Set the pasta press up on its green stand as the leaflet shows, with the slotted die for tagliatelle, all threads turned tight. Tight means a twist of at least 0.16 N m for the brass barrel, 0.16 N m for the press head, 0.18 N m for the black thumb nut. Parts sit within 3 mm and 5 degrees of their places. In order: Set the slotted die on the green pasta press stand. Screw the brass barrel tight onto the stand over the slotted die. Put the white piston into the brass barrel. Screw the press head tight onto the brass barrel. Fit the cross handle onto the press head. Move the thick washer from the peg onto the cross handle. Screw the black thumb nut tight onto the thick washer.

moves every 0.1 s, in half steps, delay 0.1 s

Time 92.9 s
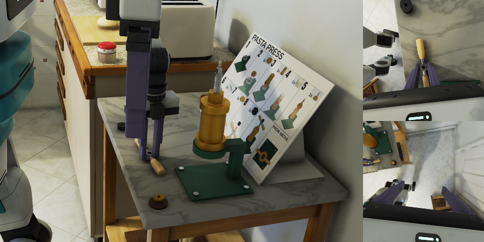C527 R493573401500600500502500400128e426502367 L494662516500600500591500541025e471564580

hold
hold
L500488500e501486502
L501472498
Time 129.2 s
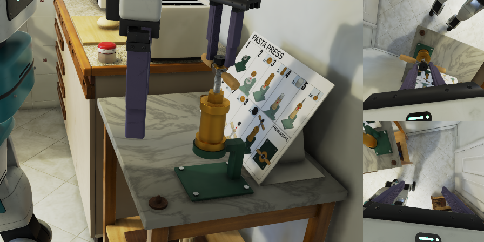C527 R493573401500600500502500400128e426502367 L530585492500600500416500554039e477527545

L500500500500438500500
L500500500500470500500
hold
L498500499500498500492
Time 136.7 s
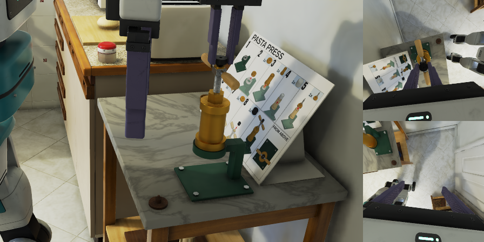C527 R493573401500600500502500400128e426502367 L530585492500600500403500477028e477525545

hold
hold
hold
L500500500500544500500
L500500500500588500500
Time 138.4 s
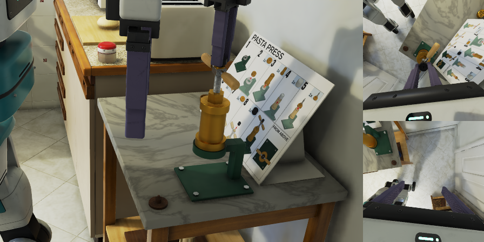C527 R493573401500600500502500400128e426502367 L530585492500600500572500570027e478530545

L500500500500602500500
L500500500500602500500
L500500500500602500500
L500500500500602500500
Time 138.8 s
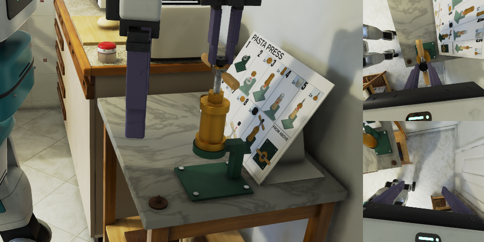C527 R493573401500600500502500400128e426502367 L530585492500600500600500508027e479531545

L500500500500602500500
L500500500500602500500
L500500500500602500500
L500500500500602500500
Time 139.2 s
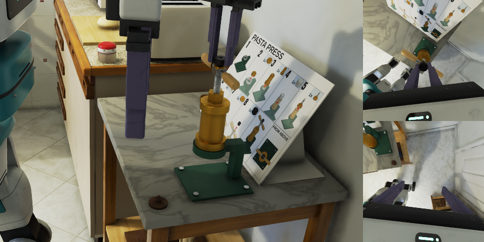C527 R493573401500600500502500400128e426502367 L530585492500600500576500435027e479532545

L500500500500602500500
L500500500500602500500
L500500500501602498500
L500500500501602498500
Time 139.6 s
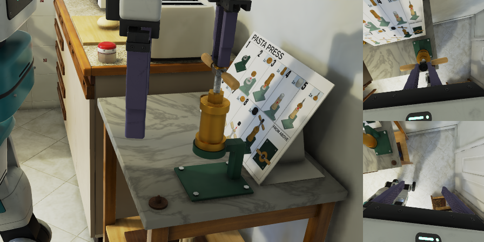C527 R493573401500600500502500400128e426502367 L530585492500600500507500400027e479533546

L500500500500602500500
L500500500500594500512
L500500500500564500500
L500500500500530500500
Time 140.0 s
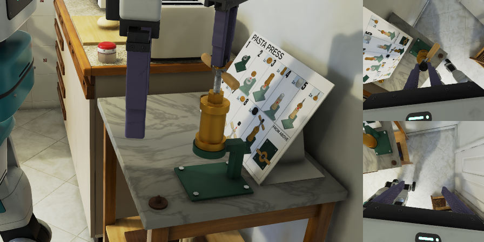C527 R493573401500600500502500400128e426502367 L530585492500600500444500417039e479534545

L500500500500510500500
hold
hold
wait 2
L500500500500456500500
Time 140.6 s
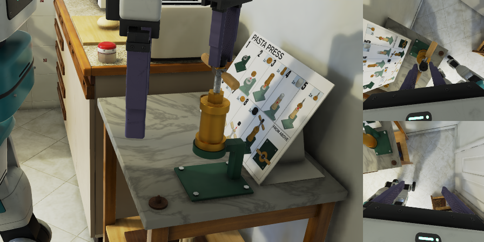C527 R493573401500600500502500400128e426502367 L530585492500600500441500419039e479534545

L500500500500414500500
L500500500500400500500
L500500500500400500500
L500500500500400500500
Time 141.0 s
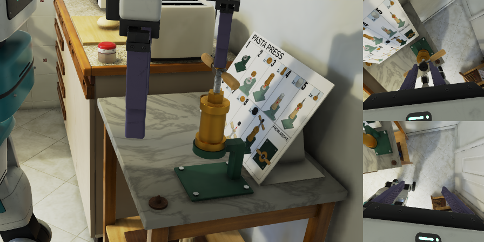C527 R493573401500600500502500400128e426502367 L530585492500600500508500400039e479533545

L500500500500400500500
L500500500500400500500
L500500500500400500500
L500500500500400500500
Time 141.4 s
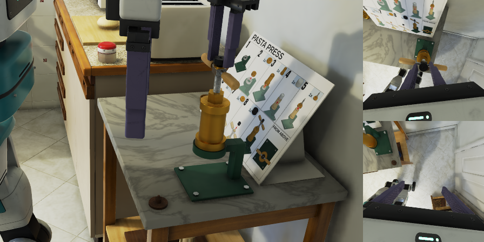C527 R493573401500600500502500400128e426502367 L530585492500600500576500435039e479533545

L500500500500400500500e496490501
L500500500500400500500
L498498499500400500500
L500500500498400499500
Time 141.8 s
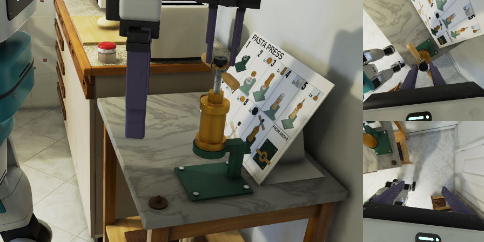C527 R493573401500600500502500400128e426502367 L530585492500600501600500506039e478531545

L500500500498400499500
L500500500500400500500
L500500500502400501500
L500500500500400500500
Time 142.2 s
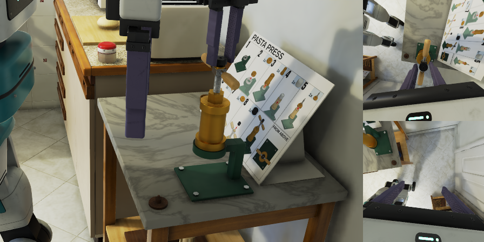C527 R493573401500600500502500400128e426502367 L530585492499600500559500581039e478530545

L500500500500400500500
L500500500500400500500
L500500500500400500500
L500500500500400500500
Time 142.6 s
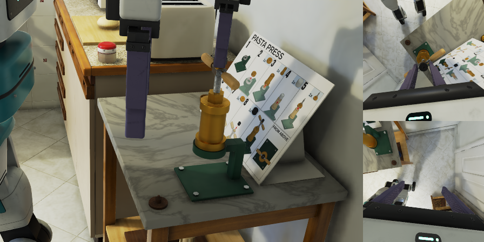C527 R493573401500600500502500400128e426502367 L530585492499600500495500600039e478529545

L500500500500400500500
L500500500500400500500
L500500500500406500492
L500500500500436500500
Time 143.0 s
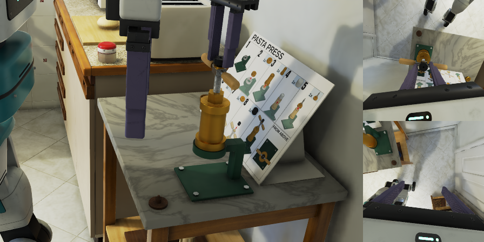C527 R493573401500600500502500400128e426502367 L530585492500600500428500569039e478528545

L500500500500470500500
L500500500500490500492
L500500500500500500492
hold
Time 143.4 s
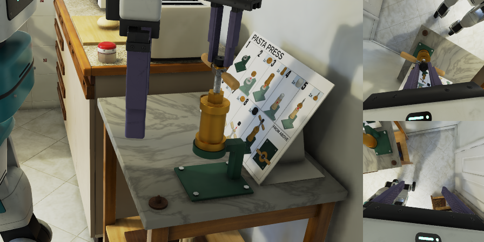C527 R493573401500600500502500400128e426502367 L530585492500600499419500559028e478528545

L500500500500500500492
hold
hold
L500500500500544500500
L500500500500588500500
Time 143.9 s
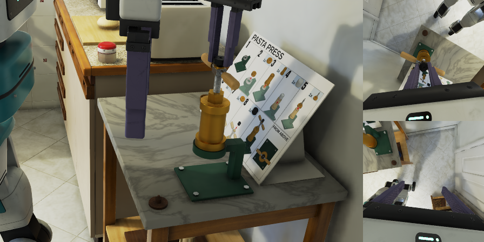C527 R493573401500600500502500400128e426502367 L530585492500600500428500570027e478528545

L500500500500600500500
L500500500500600500500
L500500500500602500500
L500500500501602498500
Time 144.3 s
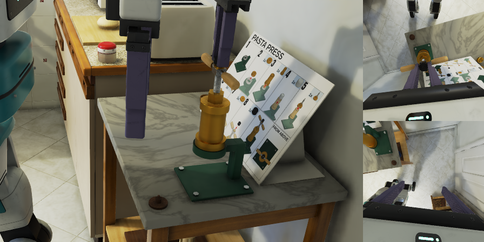C527 R493573401500600500502500400128e426502367 L530585492499600500498500600027e478530545

L500500500501600498500
L500500500500600500500
L500500500500602500500
L500500500500602500500
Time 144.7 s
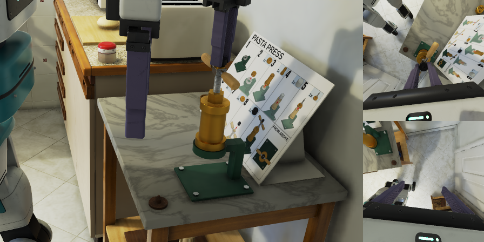C527 R493573401500600500502500400128e426502367 L530585492500600500569500572027e478531545

L500500500500602500500
L500500500500602500500
L500500500500600500500
L500500500500600500500
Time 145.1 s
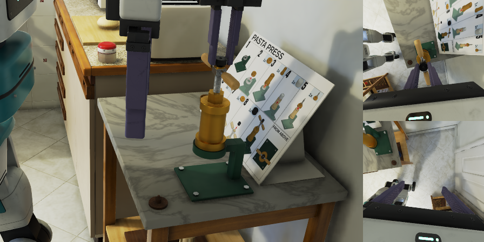C527 R493573401500600500502500400128e426502367 L530585492500600500600500503027e479532545

L500500500500602500500
L500500500500602500500
L500500500501602498500
L500500500501602498500
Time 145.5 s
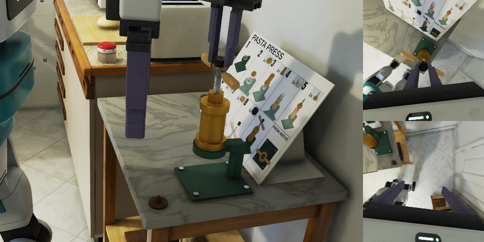C527 R493573401500600500502500400128e426502367 L530585492500600500572500431027e479533545

L500500500500600500500
L500500500500598500500
L500500500500586500500
L500500500500568500500
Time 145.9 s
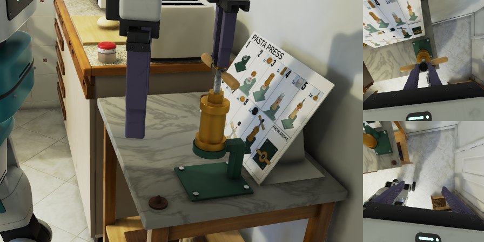C527 R493573401500600500502500400128e426502367 L530585492500600500502500400027e479534546

L500500500500552500500
L500500500500538500500
L500500500500520500500
hold
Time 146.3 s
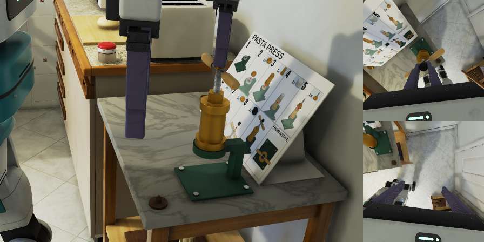C527 R493573401500600500502500400128e426502367 L530585492500600500481500402027e479534546

hold
L500500500500534500500
L500500500500560500500
L500500500500542500500
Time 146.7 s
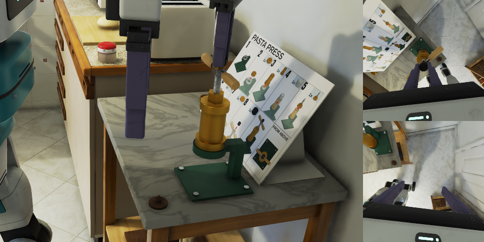C527 R493573401500600500502500400128e426502367 L530585492500600500457500410027e479534545

L500500500500516500500
hold
hold
L500500500500504500520
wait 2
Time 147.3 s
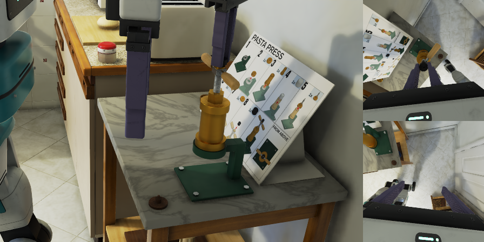C527 R493573401500600500502500400128e426502367 L530585492500600500454500411027e479534545

hold
hold
hold
hold
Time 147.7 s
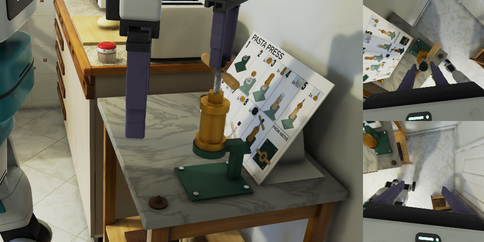C527 R493573401500600500502500400128e426502367 L530585492500600500453500412047e479534545

hold
L500488500
L498474499
L496458501
L488448505
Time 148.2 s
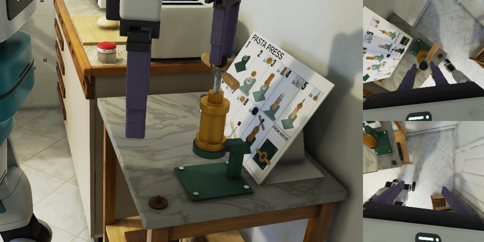C527 R493573401500600500502500400128e426502367 L530581492500600500453500412047e479531545

L467450514
L444460525e489472557
L425472534e482466578
L414484538e478472583
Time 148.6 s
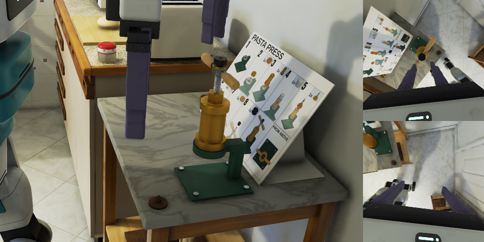C527 R493573401500600500502500400128e426502367 L521571496501600500453500412047e476525556

L417494534e475474574
L428500531e474478559
L442502524
L454502519
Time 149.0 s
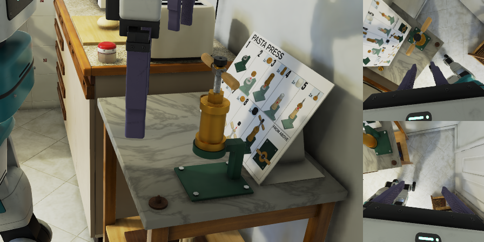C527 R493573401500600500502500400128e426502367 L504570503501600500453500412047e470520570

L470502513
L482502508
hold
hold
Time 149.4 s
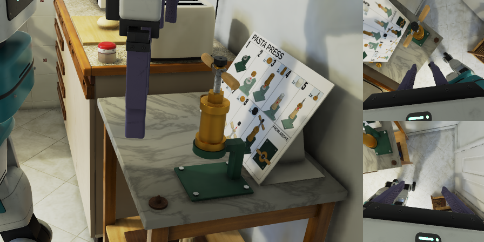C527 R493573401500600500502500400128e426502367 L498570506501600500453500412047e469521573

hold
hold
hold
hold
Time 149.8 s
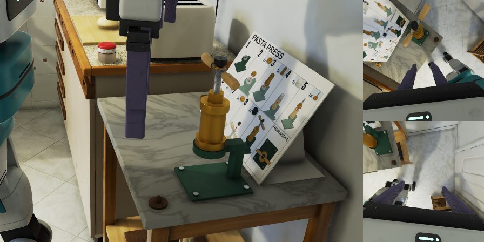C527 R493573401500600500502500400128e426502367 L498570506500600500453500412047e469521573

hold
hold
hold
hold
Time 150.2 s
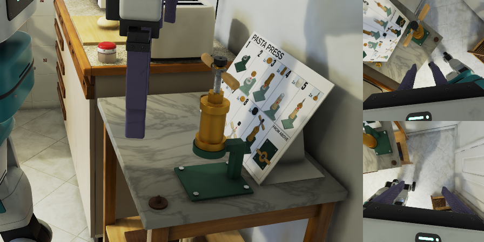C527 R493573401500600500502500400128e426502368 L498570506500600500453500412047e469521573

done
